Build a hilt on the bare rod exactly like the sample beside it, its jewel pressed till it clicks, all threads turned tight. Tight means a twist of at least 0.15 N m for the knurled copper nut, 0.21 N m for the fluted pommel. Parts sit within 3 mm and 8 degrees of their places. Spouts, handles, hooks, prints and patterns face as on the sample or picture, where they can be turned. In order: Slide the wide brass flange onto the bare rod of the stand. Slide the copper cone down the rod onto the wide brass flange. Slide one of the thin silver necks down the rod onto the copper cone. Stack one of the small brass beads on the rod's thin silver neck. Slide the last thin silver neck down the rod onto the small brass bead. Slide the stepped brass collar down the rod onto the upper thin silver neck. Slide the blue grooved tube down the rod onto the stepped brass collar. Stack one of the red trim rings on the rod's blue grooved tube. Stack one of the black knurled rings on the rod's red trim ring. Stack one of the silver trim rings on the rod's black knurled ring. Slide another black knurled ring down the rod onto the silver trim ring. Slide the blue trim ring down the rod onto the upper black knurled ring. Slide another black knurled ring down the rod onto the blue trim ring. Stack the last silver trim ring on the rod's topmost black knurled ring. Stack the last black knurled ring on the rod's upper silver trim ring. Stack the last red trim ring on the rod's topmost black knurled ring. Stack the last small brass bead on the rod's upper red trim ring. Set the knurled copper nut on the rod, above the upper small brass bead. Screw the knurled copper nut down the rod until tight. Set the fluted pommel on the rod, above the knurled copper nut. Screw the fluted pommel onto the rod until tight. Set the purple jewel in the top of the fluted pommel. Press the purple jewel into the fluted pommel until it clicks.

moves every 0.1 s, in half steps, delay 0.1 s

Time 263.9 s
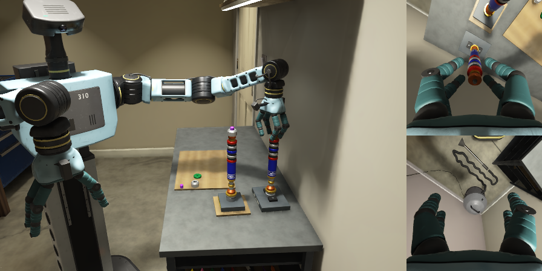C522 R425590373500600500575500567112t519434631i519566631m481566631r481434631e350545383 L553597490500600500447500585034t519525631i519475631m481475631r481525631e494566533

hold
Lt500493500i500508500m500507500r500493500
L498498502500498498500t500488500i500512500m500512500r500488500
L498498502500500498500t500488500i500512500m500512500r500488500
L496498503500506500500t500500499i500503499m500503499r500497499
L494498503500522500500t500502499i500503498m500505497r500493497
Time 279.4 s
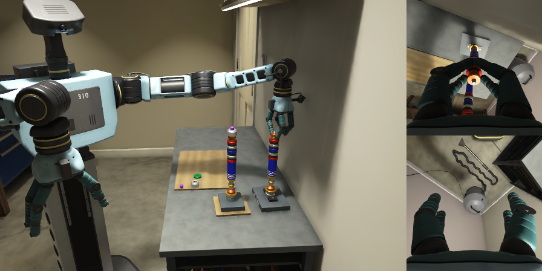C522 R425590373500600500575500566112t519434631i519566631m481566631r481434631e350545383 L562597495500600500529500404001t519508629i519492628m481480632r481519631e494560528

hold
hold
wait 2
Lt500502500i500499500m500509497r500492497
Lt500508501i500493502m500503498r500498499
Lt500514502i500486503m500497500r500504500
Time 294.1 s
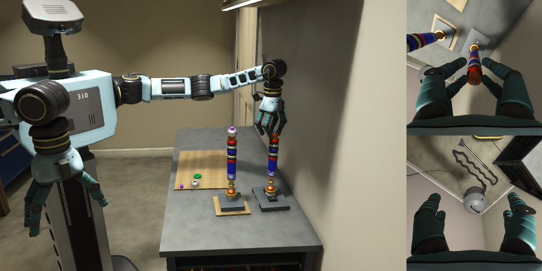C522 R425589373500600500575500566112t519434631i519566631m481566631r481434631e350545383 L554598497500600499585500552025t519520631i519479631m481482631r481520631e493565539

hold
hold
hold
hold
L500504500502514500500
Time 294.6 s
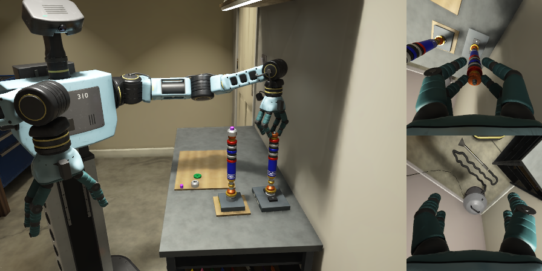C522 R425590373500600500575500567112t519434631i519566631m481566631r481434631e350545383 L555598498500600499591500542025t519520631i519479631m481482631r481520631e493565538

L502504500502524500500
L504504501502532500500
L504504501500534500500
L502504502500526500500
hold
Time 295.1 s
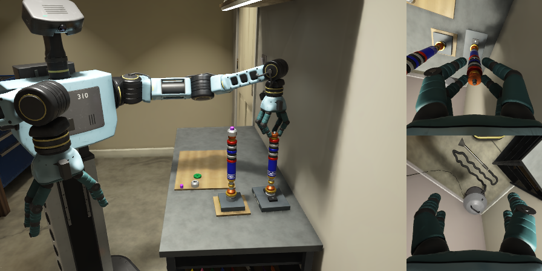C522 R425590373500600500575500566112t519434631i519566631m481566631r481434631e350545383 L555598498500600499597500526025t519520631i519479631m481482631r481520631e493565538

hold
hold
hold
L500504500502512502500
L502504500502524502500
L504504499502532500500
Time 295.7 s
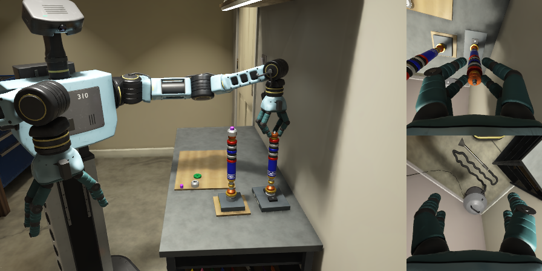C522 R425590373500600500575500566112t519434631i519566631m481566631r481434631e350545383 L556598498500600499598500521025t519520631i519479631m481482631r481520631e493565538

L504504499500534500500
L502504500500526500500
hold
hold
hold
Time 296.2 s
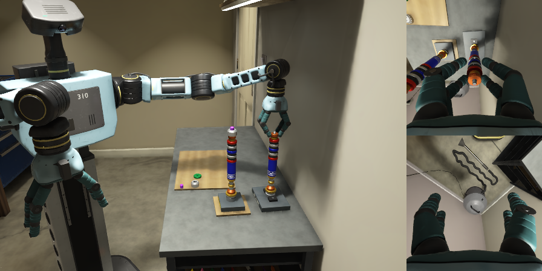C522 R425590373500600500575500566112t519434631i519566631m481566631r481434631e350545383 L557598498500600499600500503025t519520631i519479631m481482631r481520631e494564536

hold
L498502500502500500500m500508497r500492498
L498498500502496500500m500499500r500499500
L498496500500494500500t500502500i500498500m500498500r500502500
L496494501500494500500t500505500i500495500m500496500r500504500
Lt500507500i500493500m500493500r500508500
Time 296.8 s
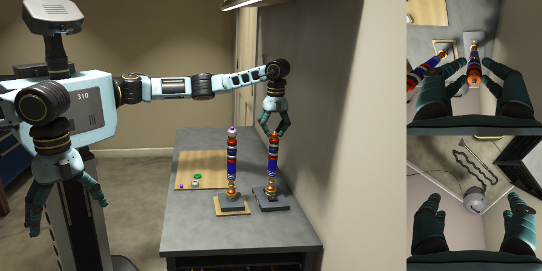C522 R425590373500600500575500566112t519434631i519566631m481566631r481434631e350545383 L557598498500600500600500504026t519521631i519479631m481480631r481520631e494564536

Li500495500m500492500
L496498501500498500500m500495500r500504500
hold
L496498499
hold
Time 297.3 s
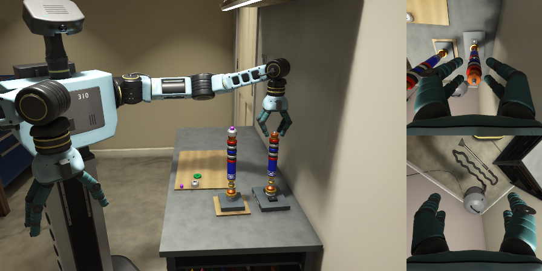C522 R425589373500600500575500566112t519434631i519566631m481566631r481434631e350545383 L557597498499600500600501506039t519528631i519473631m481472631r481527632e494564536

L498492500500510498500
L500484500500526498500
L504474499500548498500
L508466497500572498500
L512460496502596498500
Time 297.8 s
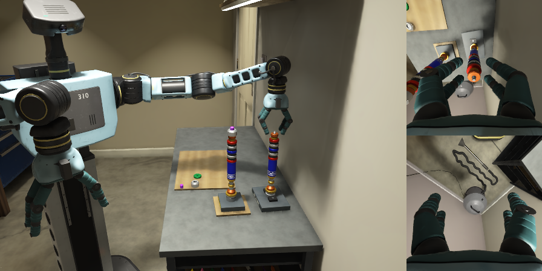C522 R425590373500600500575500567112t519434631i519566631m481566631r481434631e350545383 L558595498500600500599500489039t519528631i519473631m481472631r481527632e494563535

L513458492502616500500
L513464490502624500500
L508476487500620500500
L506488489500602498500
L502494489500582498500
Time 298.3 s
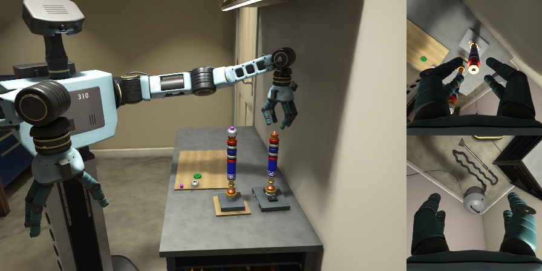C522 R425590373500600500575500566112t519434631i519566631m481566631r481434631e350545383 L561588496499600500560500420039t519528631i519473631m481472631r481527632e494557527

L501496494502556498500
hold
hold
hold
hold
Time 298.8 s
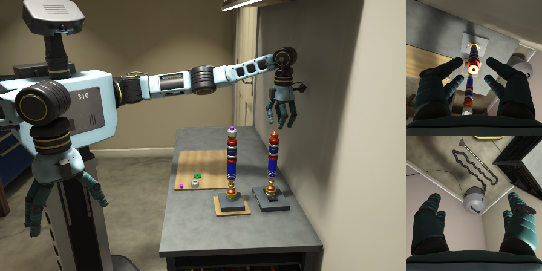C522 R425590373500600500575500566112t519434631i519566631m481566631r481434631e350545383 L562588494500600500532500405039t519528631i519473631m481472631r481527632e494555524

hold
L487496504498506498500t500502500i500498500m500498500r500502500
L475494506497512496500
L452494514495522493500i500498500
L433496523492530491500
L420502531490538487500
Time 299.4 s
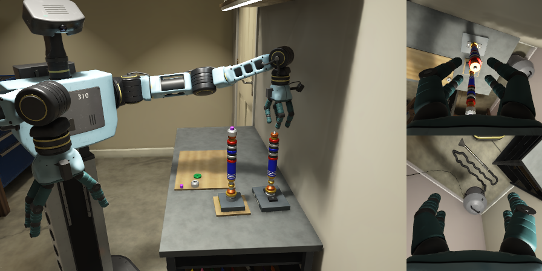C522 R425590373500600500575500566112t519434631i519566631m481566631r481434631e350545383 L559587495503600499527498404042t519529631i519471631m481471631r481529632e494558532

L417512536490544487500
L421526539490546487500
L427540540490546487500
L436552543490546487500
L443560546490546487500
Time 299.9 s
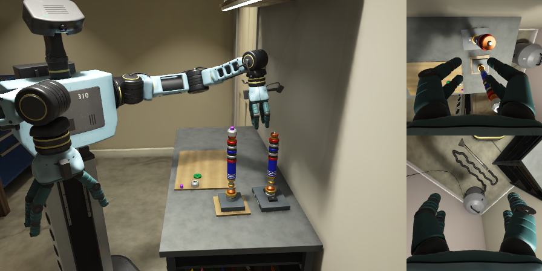C522 R425590373500600500575500566112t519434631i519566631m481566631r481434631e350545383 L544591502512599491496491400043t519530631i519471631m481470631r481529632e486562559

L444564543488546490500
L442566542488546488500
L439568536488544488500
L438568530488544488500
L435568523490544487500
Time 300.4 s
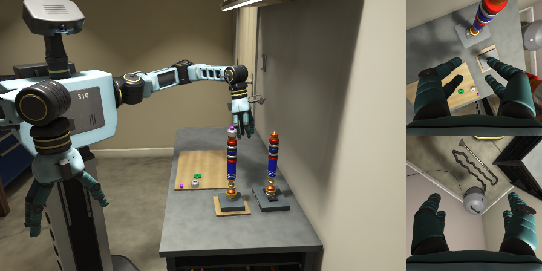C522 R425590373500600500575500566112t519434631i519566631m481566631r481434631e350545383 L533605510517596479463486408043t519530631i519471631m481470631r481529632e471556578

L432568519490546485500
L429568513490546485500e441490536
L429568510490546485500
L426566508490544485500
L426568508490544487500
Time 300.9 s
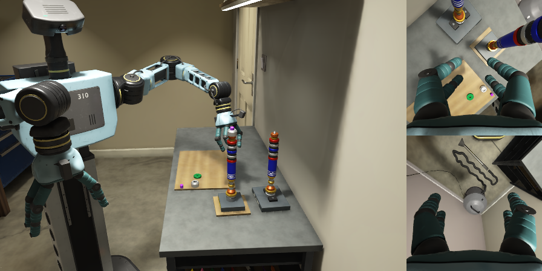C522 R425590373500600500575500567112t519434631i519566631m481566631r481434631e350545383 L519619514518593466434486426043t519530631i519471631m481470631r481529632e458552587

L424568508490544487500
L426568508490546485500
L426568508490546485500
L426568508490546485500e477514510
L424568508490544485500e479518509
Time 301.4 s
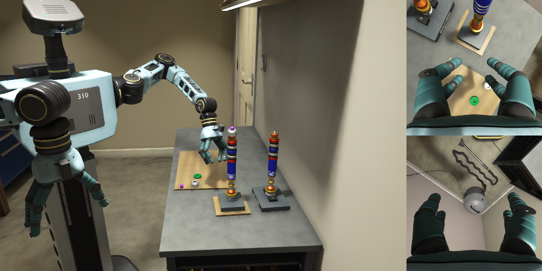C522 R425590373500600500575500566112t519434631i519566631m481566631r481434631e350545383 L504634515514588454413489453043t519530631i519471631m481470631r481529632e449551590

L424568508490544485500e481524509
L427566510492544485500
L433564509492542487500
L445552509494534489500
L458538505495526493500
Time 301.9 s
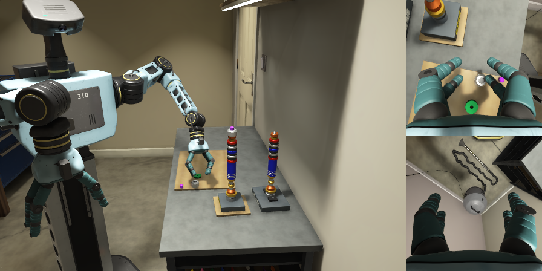C522 R425590373500600500575500566112t519434631i519566631m481566631r481434631e350545383 L489648517507583445402497483043t519530631i519471631m481470631r481529632e445555592

L474520504
hold
L494502501500504500500
hold
hold
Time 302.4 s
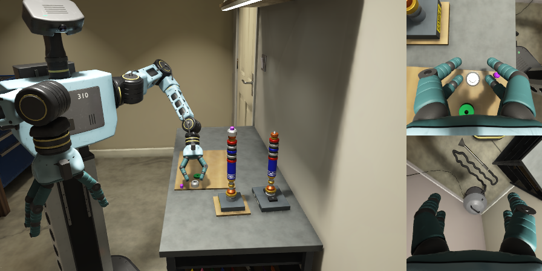C522 R425590373500600500575500566112t519434631i519566631m481566631r481434631e350545383 L483653517503582442400500494043t519530631i519471631m481470631r481529632e444558593

hold
L503510504
L505522505502498500500
L505528505
L501526504
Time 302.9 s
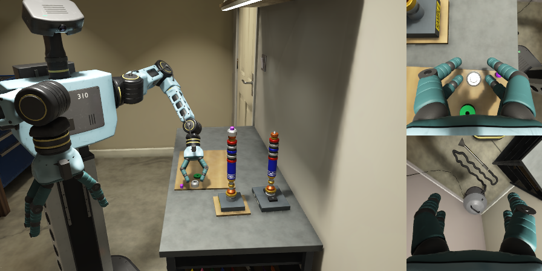C522 R425590373500600500575500566112t519434631i519566631m481566631r481434631e350545383 L484656518503582443400500495043t519530631i519471631m481470631r481529632e445559593

L498516502
hold
L498502500
hold
hold
hold
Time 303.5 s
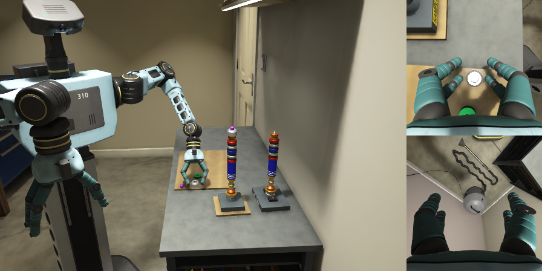C522 R425590373500600500575500566112t519434631i519566631m481566631r481434631e350545383 L484659518503582443400500494043t519530631i519471631m481470631r481529632e448560592

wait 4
L498502500t500488500i500512500m500511500r500487500
L498504498498500498500
Lt500487499i500512500m500512500r500487499
L498502500t500494500i500505500m500499500r500499499
L498502500500500500500t500496500i500505500
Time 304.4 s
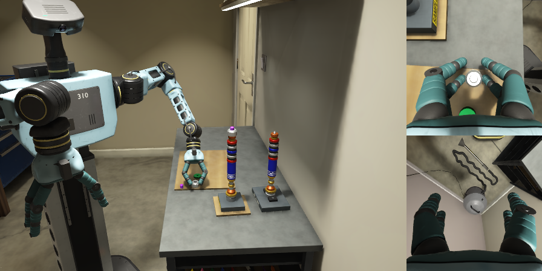C522 R425590373500600500575500566112t519434631i519566631m481566631r481434631e350545383 L484659518503582442400500494020t519518631i519481631m481476632r481522632e448561592

Lt500499499i500503499m500507498r500493498
Lt500496498i500507497m500513497r500487497
Lt500496498i500507497m500514497r500486497
hold
Lr500486496
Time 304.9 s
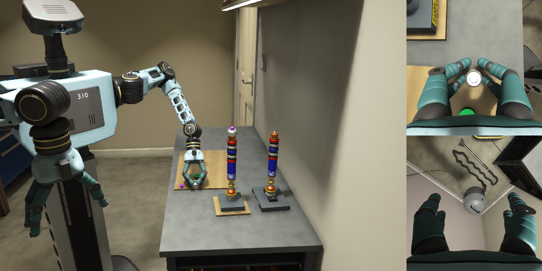C522 R425590373500600500575500566112t519434631i519566631m481566631r481434631e350545383 L484659518503582442400500494007t519512629i519489629m481477631r481522632e448561592

hold
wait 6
L498486500
L498468500
L498434500m500513496r500487496e459476511
L500404502
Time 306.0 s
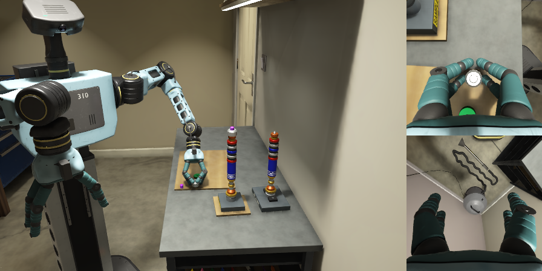C522 R426590373500600500575500566112t519434631i519566631m481566631r481434631e350545383 L484657518503582442400500494003t519511629i519492628m481477632r481521632e447560592

L506382501
L518374501
L536376500500498500500
L557382501500494500500
L577394502498492500500e510504498
